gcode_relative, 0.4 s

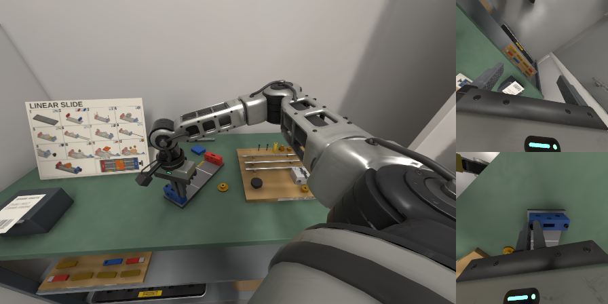R 437 -166 62, 0 0 -100, 87 50 0, 7. L 420 262 301, 0 0 -100, 0 100 0, 110. Base. Head -43 36. Camera 104 -60 448, 59 -55 -59, -68 -73 0

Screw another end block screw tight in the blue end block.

T1 G91 G1 X0.0 Y-1.1 Z0.0 A0.0 B0.1 C-49.5 S0.0
